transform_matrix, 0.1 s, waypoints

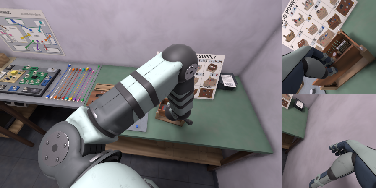R 332 -454 549, 0 0 -100, 100 0 0, 81, tips 13 -10 103, 18 89 104, 3 90 105, -11 90 102. L 500 184 103, 2 1 -100, -89 -46 -2, 0, tips 13 -33 105, 21 -45 106, 5 -46 105, -9 -36 47. Base. Head 43 52. Camera 108 50 764, 45 42 -79, 69 -73 0
right matrix: 0.000 1.000 -0.001 0.332 1.000 0.000 0.002 -0.454 0.002 -0.001 -1.000 0.549; gripper: 0.081; thumb: 0.013 -0.010 0.103; index: 0.018 0.089 0.104; middle: 0.003 0.090 0.105; ring: -0.011 0.090 0.102
left matrix: 0.464 -0.885 0.017 0.500 -0.886 -0.464 0.014 0.184 -0.005 -0.022 -1.000 0.103; gripper: 0.000; thumb: 0.013 -0.033 0.105; index: 0.021 -0.045 0.106; middle: 0.005 -0.046 0.105; ring: -0.009 -0.036 0.047
base: 0.000 0.000 0.000
head: 0.757 0.906

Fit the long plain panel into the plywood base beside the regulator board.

right matrix: 0.000 1.000 0.000 0.332 1.000 0.000 0.001 -0.454 0.001 0.000 -1.000 0.549
left matrix: 0.464 -0.886 0.021 0.500 -0.886 -0.464 0.009 0.184 0.002 -0.023 -1.000 0.065; thumb: 0.015 -0.043 0.101; index: 0.019 -0.039 0.104; middle: 0.004 -0.041 0.103; ring: -0.009 -0.035 0.047
head: 0.747 0.907
